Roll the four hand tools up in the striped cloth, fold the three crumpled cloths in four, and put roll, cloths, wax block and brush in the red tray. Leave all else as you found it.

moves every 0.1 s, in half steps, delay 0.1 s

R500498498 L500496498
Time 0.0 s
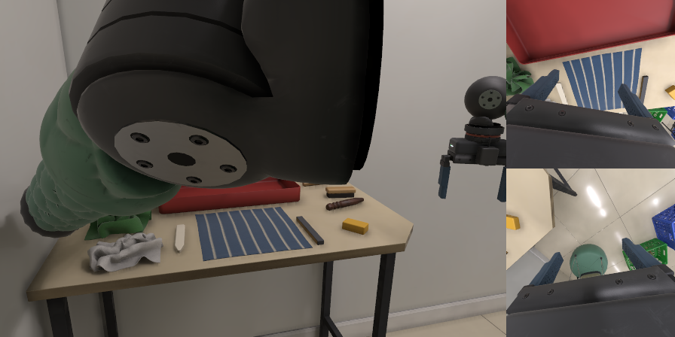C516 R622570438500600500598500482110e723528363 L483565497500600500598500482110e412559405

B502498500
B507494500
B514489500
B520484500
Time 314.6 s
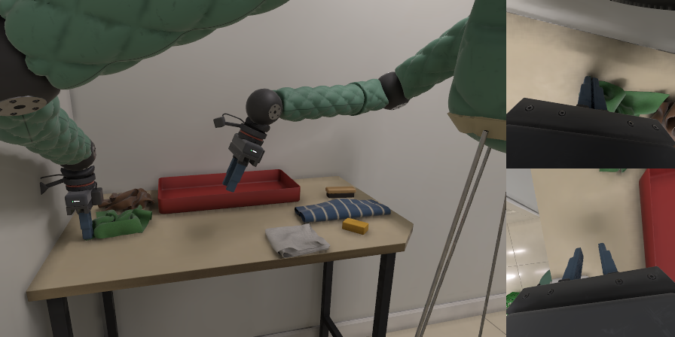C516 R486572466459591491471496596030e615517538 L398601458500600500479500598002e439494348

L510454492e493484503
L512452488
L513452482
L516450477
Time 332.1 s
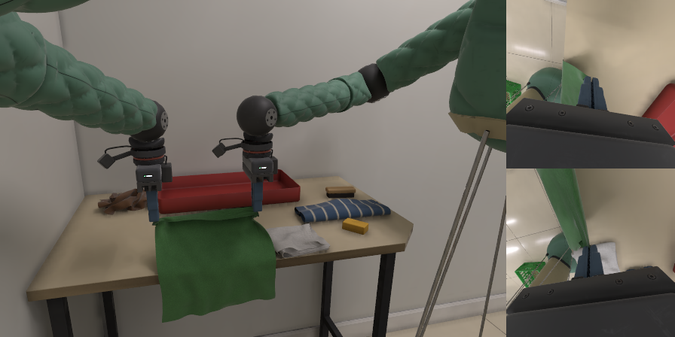C516 R503580450500600499479501598002e597510534 L446580438500600500479500598002e440481320

R493494550 L493494548
R493490548 L493490548
R493488548 L493486548
R493486548 L491484547
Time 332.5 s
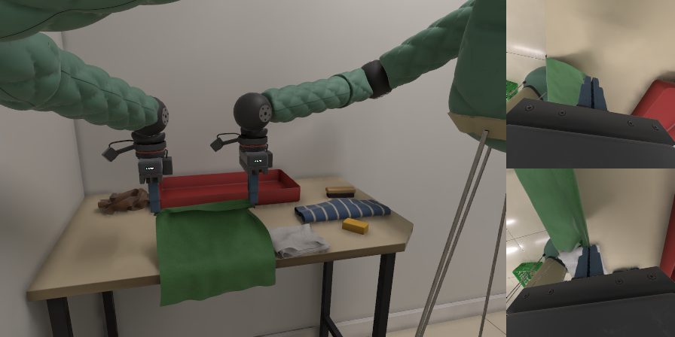C516 R501578461500600499479501598002e601507537 L444579449500600500479500598002e438484329

R493484548 L491484547e494508556
R494484546 L492484545e494506554
R495486538 L495486538e496506544
R497490526 L498490524
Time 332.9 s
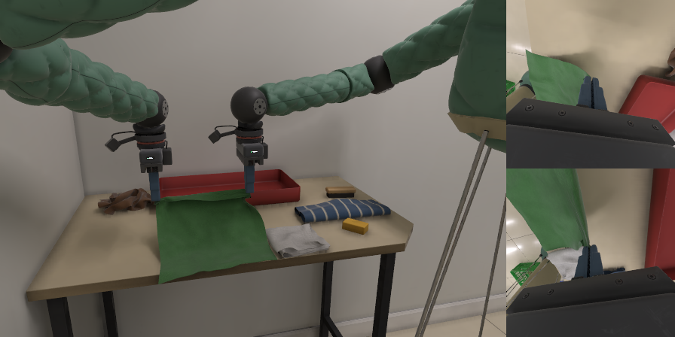C516 R499576471500600499479501598002e604504540 L442576459500600500479500598002e437484338

R500494512502500500500 L500492512
R502496502
hold
hold
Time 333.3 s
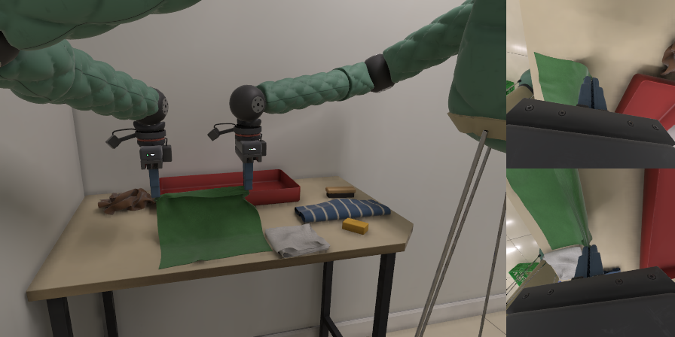C516 R498575473500600500479500598002e604503541 L442576461500600500479500598002e437484339

hold
R504498501
L502498500
R504500499
hold
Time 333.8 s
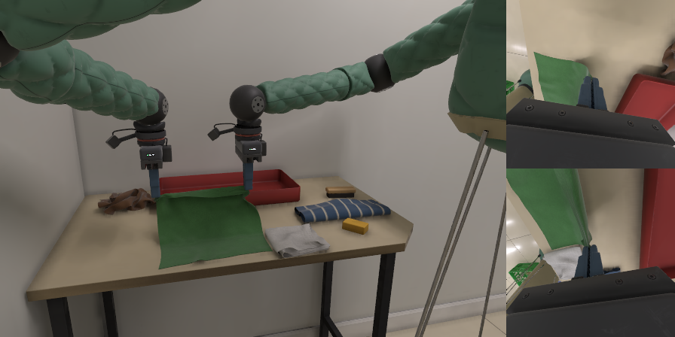C516 R498575473500600500479500598002e604503541 L442576461500600500479500598002e437485339

hold
hold
R504496501
L502496498
R507500497498498500500 L506496491
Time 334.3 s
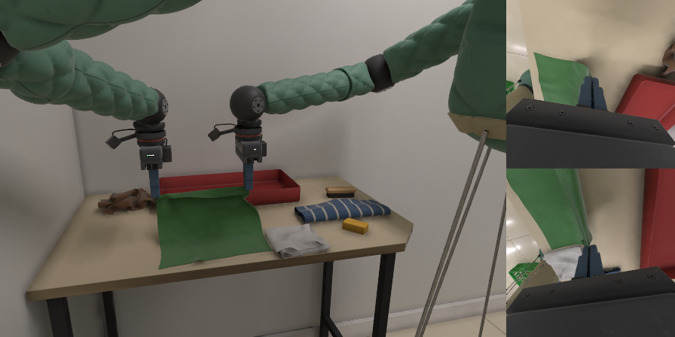C516 R498576473500600500479500598002e604503541 L442576461500600500479500598002e437485339

R509504494 L509496483498498500500
R512508490496496499500 L514494476496496499500
R513510486496496499500 L517494471496496499500
R514514480496496499500 L517502464494496499500
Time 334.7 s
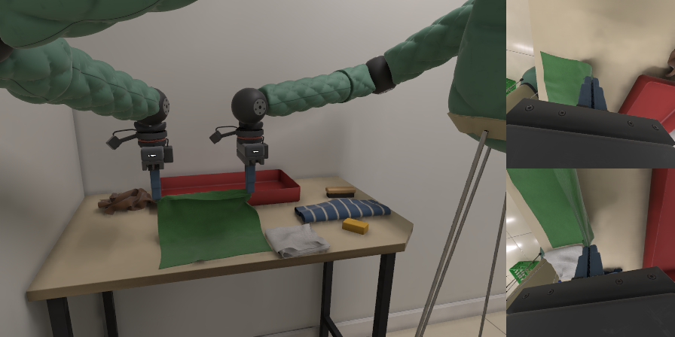C516 R500578471500600497477503597002e605505540 L444575456501600498477502597002e437484335

R515516474494496499500 L515510460492496499500
R514518468492496499500e494516489 L513518460492496501500
R515520464492496499500 L513522460494496501500
R515520464492496499500 L516524458494496499500
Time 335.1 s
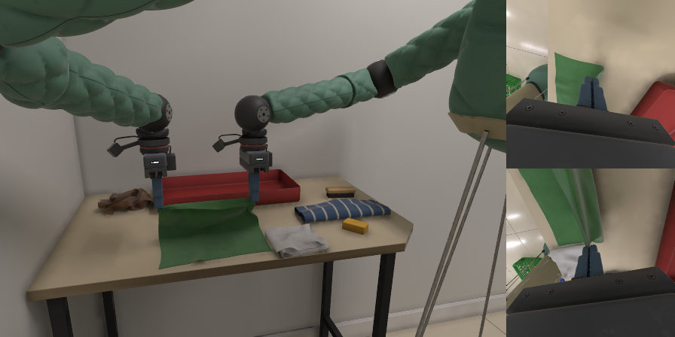C516 R503582464502600492474508596002e605509539 L447580447501600493474507596002e438485331

R515520464492498499500 L516524456492498499500
R515520464492498499500 L514526458492498499500e502506498
R514522466494498499500 L513526462492498499500
R514524468494498499500 L511528463492498499500
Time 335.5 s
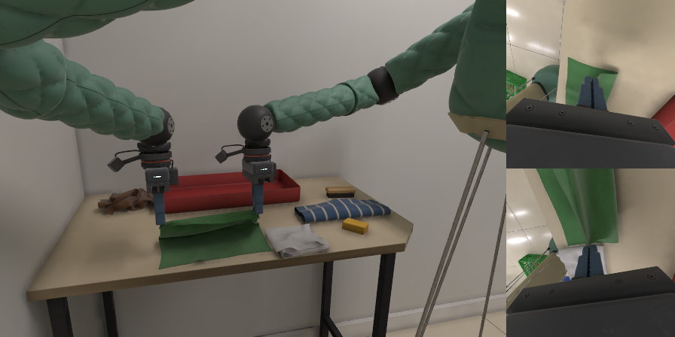C516 R505588456503599487473513595002e606514536 L450586438503599487473513595002e439485327

R514524470492498499500 L511530463492498501500
R512524470492498499500 L511532463492498501500
R511522472492498499500 L510526467492498499500
R511518475 L507520473494498499500
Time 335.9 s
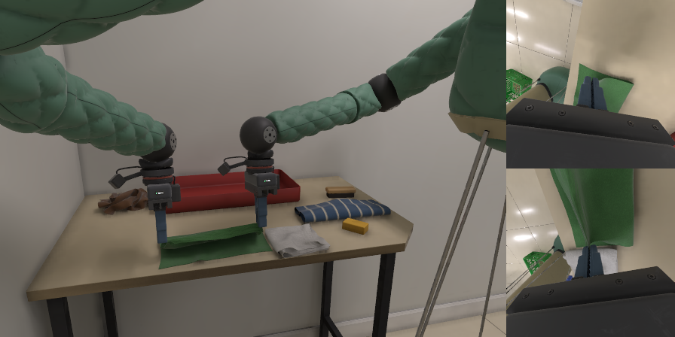C516 R507593450504598482472518594002e606518534 L452593431504598482472518594002e440487326

R507510485496500499500 L505512483496500501500
R505504493 L504504491
hold
hold
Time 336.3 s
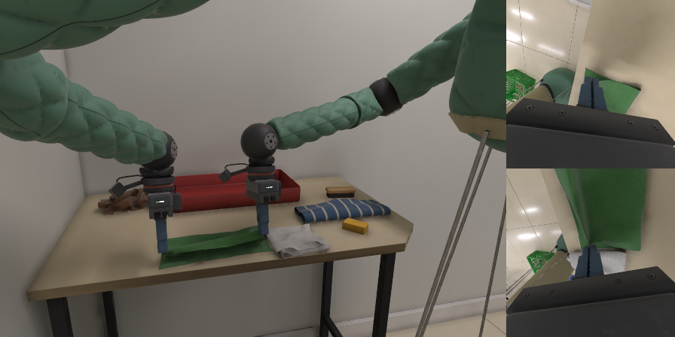C516 R508595448504598479472521594002e607521532 L452596428504598480471520594002e440488325

hold
R504506499508498501500 L498504500506500501500
R505514497514498502500 L496514499514500502500
R503516494516500503500 L494518497515500505500
R505514495516500503500e475496489 L497514495515500505500
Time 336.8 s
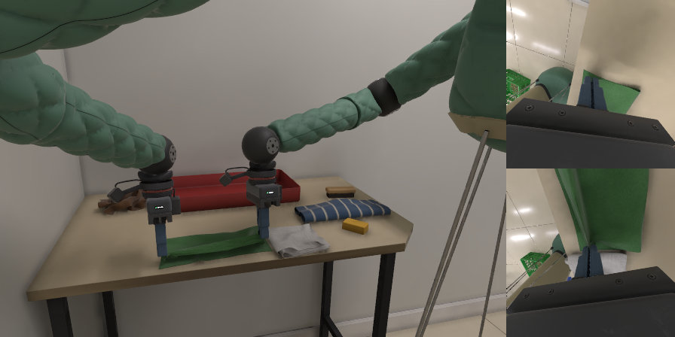C516 R507598447502599487471513595002e604521530 L452599428503599487471513595002e441488321

R507514497516500503500e477494492 L498510498513500504500
R504510499514500502500 L498506500513500504500
R506508501512500502500 L498506500511500504500
R506506501512500502514 L498504500509500504514
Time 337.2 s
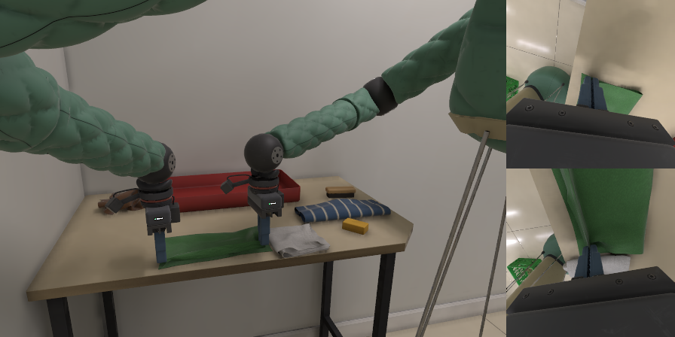C516 R508601446500600497471503596002e601520529 L451601427501600497471503596002e442488317

R506504499 L500502500508500503500
R504502499502500498519 L501498496504500503519
R504498499
L502496498
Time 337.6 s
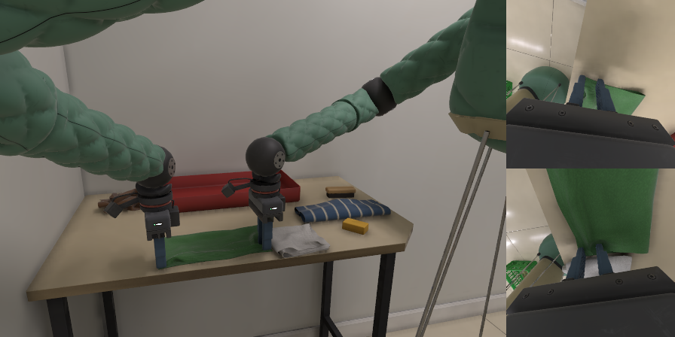C516 R508602446500600499471501596021e600521528 L451602427500600500471500596021e443488315

hold
R502498498502500500505 L502496500500500500505
L502496498
R502494498 L502494498
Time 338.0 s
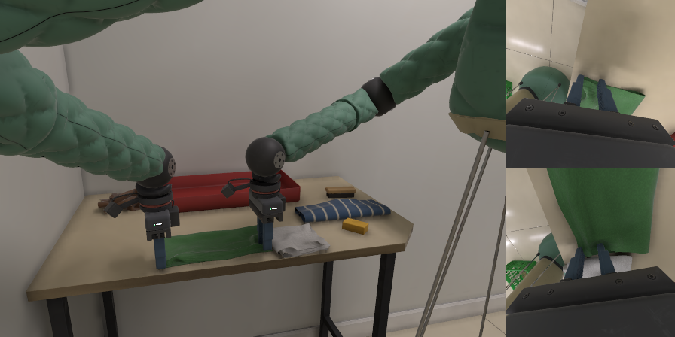C516 R508602446500600500471500596026e600521528 L451602427500600500471500596026e443488315

R502480498 L502482498e497494508
R502468498 L504470499e495488505
R502464498 L504464499
R504468499 L504468499
